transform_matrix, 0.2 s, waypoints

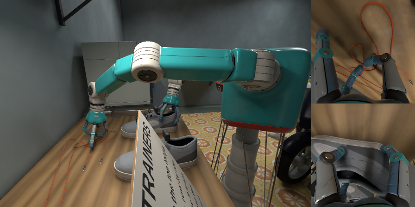R 369 172 54, 9 39 -92, -99 16 -3, 91, tips 0 -57 123, 59 0 124, 0 48 123, -54 0 123. L 626 402 22, 16 14 -98, -77 -61 -21, 6, tips 0 11 110, 91 0 113, 0 -9 109, -89 0 115. Base. Camera 100 817 364, 43 -85 -30, -89 -45 -3
right matrix: -0.138 -0.986 0.091 0.369 -0.907 0.163 0.389 0.172 -0.399 -0.029 -0.917 0.054; gripper: 0.091; thumb: 0.000 -0.057 0.123; index: 0.059 0.000 0.124; middle: 0.000 0.048 0.123; ring: -0.054 0.000 0.123
left matrix: 0.623 -0.765 0.161 0.626 -0.782 -0.607 0.140 0.402 -0.009 -0.213 -0.977 0.022; gripper: 0.006; thumb: 0.000 0.011 0.110; index: 0.091 0.000 0.113; middle: 0.000 -0.009 0.109; ring: -0.089 0.000 0.115
base: 0.000 0.000 0.000

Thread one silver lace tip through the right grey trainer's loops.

right matrix: -0.145 -0.986 0.088 0.370 -0.904 0.168 0.393 0.173 -0.403 -0.022 -0.915 0.053; gripper: 0.077; thumb: 0.000 -0.019 0.117; index: 0.010 -0.004 0.114; middle: 0.000 0.004 0.108; ring: -0.006 -0.004 0.110
left matrix: 0.628 -0.763 0.156 0.626 -0.778 -0.612 0.140 0.402 -0.011 -0.209 -0.978 0.024; gripper: 0.017; thumb: 0.000 0.015 0.111; index: 0.096 0.000 0.109; middle: 0.000 -0.015 0.111; ring: -0.095 0.000 0.109
base: 0.000 0.000 -0.001
